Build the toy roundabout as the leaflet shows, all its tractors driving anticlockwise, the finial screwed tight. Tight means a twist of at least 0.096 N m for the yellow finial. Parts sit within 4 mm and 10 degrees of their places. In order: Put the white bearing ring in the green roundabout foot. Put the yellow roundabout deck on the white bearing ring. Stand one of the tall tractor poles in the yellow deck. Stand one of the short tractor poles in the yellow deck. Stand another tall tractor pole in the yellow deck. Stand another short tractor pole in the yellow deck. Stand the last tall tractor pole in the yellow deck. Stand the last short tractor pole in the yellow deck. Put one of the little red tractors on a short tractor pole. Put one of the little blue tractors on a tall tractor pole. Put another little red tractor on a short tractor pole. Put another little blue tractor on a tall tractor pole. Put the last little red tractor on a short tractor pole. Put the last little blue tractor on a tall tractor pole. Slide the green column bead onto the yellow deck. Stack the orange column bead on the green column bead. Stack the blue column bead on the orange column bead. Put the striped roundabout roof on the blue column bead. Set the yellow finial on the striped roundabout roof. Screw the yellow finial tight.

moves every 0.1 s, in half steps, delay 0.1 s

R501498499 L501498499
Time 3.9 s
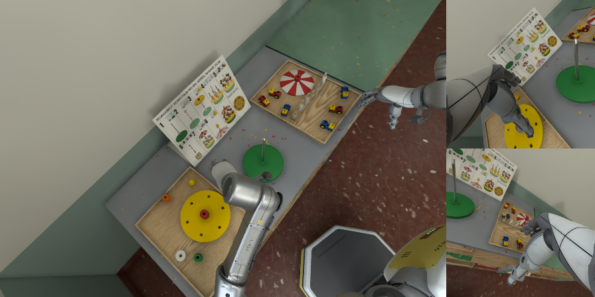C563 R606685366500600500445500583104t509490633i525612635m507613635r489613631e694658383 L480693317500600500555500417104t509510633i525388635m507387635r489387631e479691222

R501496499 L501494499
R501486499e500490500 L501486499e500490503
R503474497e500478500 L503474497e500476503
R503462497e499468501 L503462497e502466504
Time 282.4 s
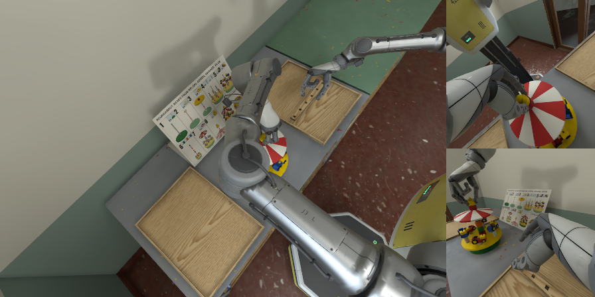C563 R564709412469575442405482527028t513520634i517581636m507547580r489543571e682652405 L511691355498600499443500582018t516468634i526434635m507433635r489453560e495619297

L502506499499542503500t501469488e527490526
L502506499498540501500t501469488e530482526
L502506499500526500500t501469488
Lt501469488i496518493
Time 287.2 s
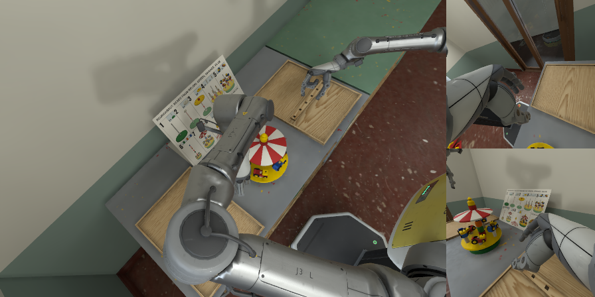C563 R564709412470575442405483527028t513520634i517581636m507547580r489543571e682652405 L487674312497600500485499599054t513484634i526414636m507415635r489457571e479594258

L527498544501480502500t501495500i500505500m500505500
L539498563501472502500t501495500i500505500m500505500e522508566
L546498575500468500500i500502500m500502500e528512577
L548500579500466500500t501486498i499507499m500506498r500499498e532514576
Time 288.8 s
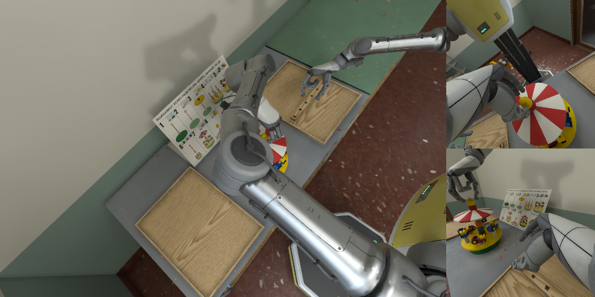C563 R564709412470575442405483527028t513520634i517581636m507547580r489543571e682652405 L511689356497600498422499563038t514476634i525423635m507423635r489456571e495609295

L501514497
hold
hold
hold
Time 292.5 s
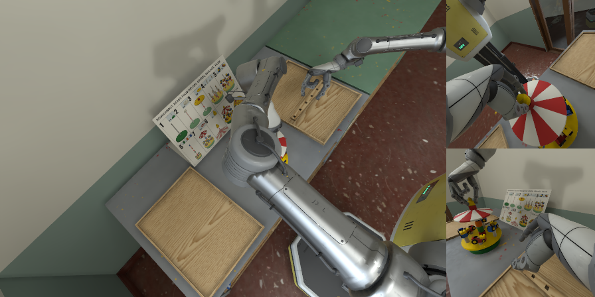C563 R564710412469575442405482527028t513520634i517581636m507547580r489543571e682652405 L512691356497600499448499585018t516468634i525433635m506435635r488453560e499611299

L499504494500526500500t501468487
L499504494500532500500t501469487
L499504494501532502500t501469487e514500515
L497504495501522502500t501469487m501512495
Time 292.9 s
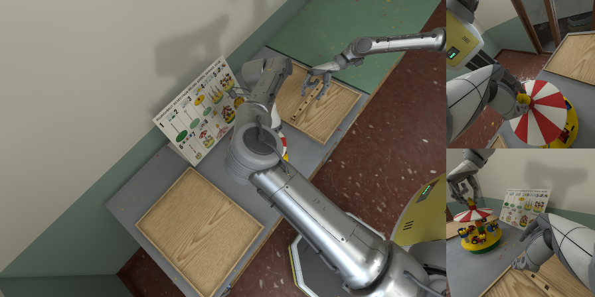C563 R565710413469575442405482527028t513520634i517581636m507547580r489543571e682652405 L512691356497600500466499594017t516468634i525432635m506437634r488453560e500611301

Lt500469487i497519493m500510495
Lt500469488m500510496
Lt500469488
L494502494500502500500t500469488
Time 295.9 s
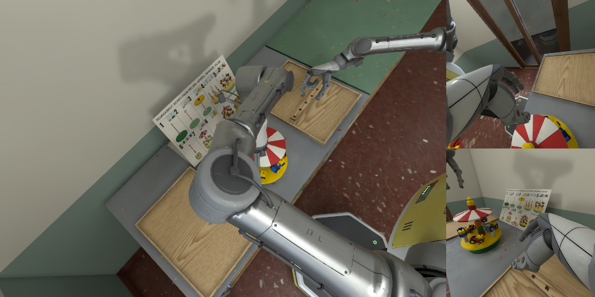C563 R564709412470575442405483527028t513520634i517581636m507547580r489543571e682652405 L496674328496600501491498600055t513485634i525414635m507414635r489456571e484593272

L452500414e469496425
L464500433e480496444
L476500456
L489500478
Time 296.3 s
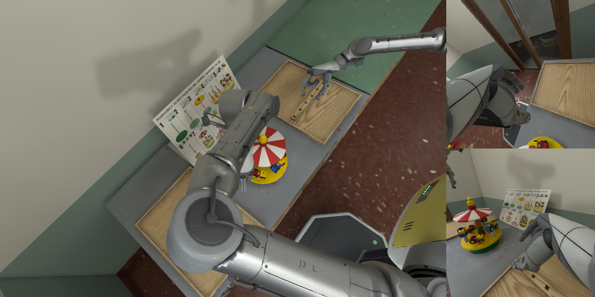C563 R564709412470575442405483527028t513520634i517581636m507547580r489543571e682652405 L487674312496600501491499600055t513485634i525414635m507414635r489456571e479592258

R502498499
hold
hold
hold
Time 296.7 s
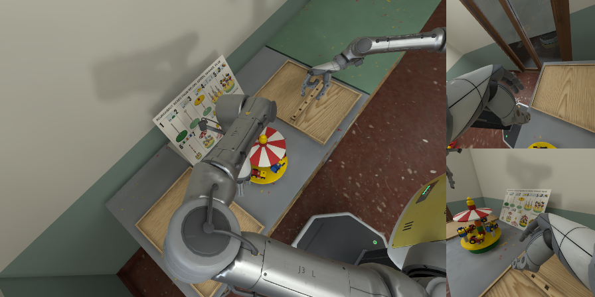C563 R564710413469575442405483527028t513520634i517581636m507547580r489543571e682652405 L486674311496600500490499600055t513485634i525414635m507414635r489456571e479592258

hold
hold
hold
hold
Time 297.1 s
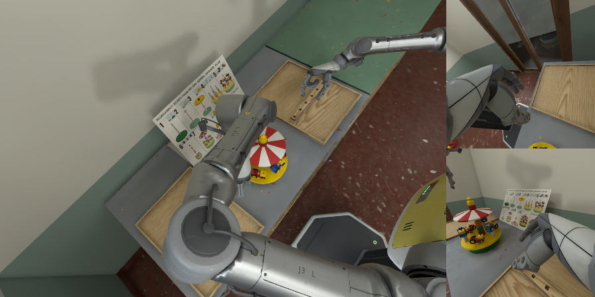C563 R564709412470575442405483527028t513520634i517581636m507547580r489543571e682652405 L486674311496600500490499600055t513485634i525414635m507414635r489456571e479592258

hold
hold
hold
hold
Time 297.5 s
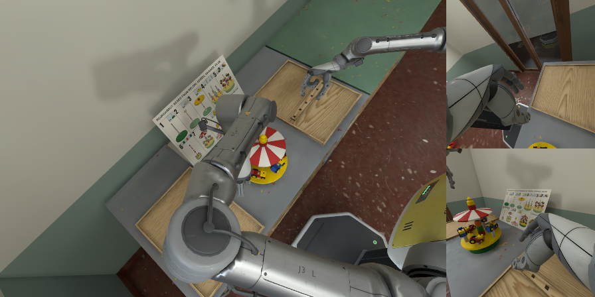C563 R564710412469575442405483527028t513520634i517581636m507547580r489543571e682652405 L486674311496600500490499600055t513485634i525414635m507414635r489456571e479592258

hold
hold
hold
hold
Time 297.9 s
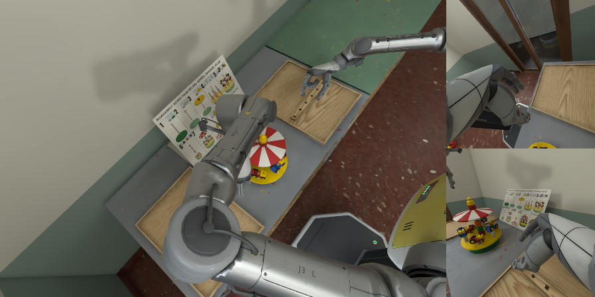C563 R564709412470575442405483527028t513520634i517581636m507547580r489543571e682652405 L486674311496600500490499600055t513485634i525414635m507414635r489456571e479592258

done
